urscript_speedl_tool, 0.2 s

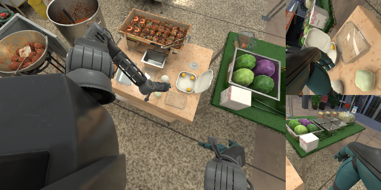R 289 490 -15, 2 96 29, 100 -3 4, 96, tips 15 -12 123, 21 106 124, 4 106 125, -13 107 122. L 133 777 362, 3 86 51, -100 0 6, 74, tips 15 -2 125, 21 -91 125, 4 -91 125, -13 -92 122. Base. Camera 891, 0 93 36, 100 0 0

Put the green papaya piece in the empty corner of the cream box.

speedl(in_tool([0.000, 0.000, 0.000, 0.00, 0.00, 0.00]), a=5) # right
rq_move(0) # right
set_thumb([0.000, 0.000, 0.000]) # right
set_index([0.000, 0.000, 0.000]) # right
set_middle([0.000, 0.000, 0.000]) # right
set_ring([0.000, 0.000, 0.000]) # right
speedl(in_tool([0.056, 0.022, -0.010, -0.35, -0.02, -0.57]), a=5) # left
rq_move(58) # left
set_thumb([0.000, 0.000, 0.000]) # left
set_index([0.000, 0.000, 0.000]) # left
set_middle([0.000, 0.000, 0.000]) # left
set_ring([0.000, 0.000, 0.000]) # left
set_base([0.000, 0.000, 0.00])
